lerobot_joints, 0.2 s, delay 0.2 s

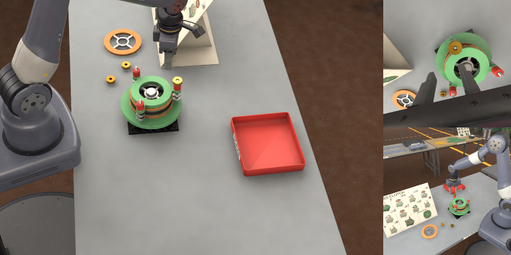R joints -6 30 93 0 57 36, 481 44 997, 0 0 -100, -51 -86 0, 42. Torso joints 541. Base. Camera -95 -1137 2277, 31 56 -77, 90 -44 5
{"j1.pos": -5.8, "j2.pos": 29.9, "j3.pos": 92.8, "j4.pos": 0.2, "j5.pos": 57.2, "j6.pos": 36.5, "grip.pos": 38, "t1.pos": 541.3, "forward.pos": 0.0, "left.pos": 0.0, "turn_left.pos": 0.0}

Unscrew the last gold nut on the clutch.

{"j1.pos": -1.0, "j2.pos": 32.7, "j3.pos": 92.2, "j4.pos": -0.6, "j5.pos": 54.8, "j6.pos": 33.7, "grip.pos": 38, "t1.pos": 541.3, "forward.pos": -0.2, "left.pos": 0.1, "turn_left.pos": 0.0}
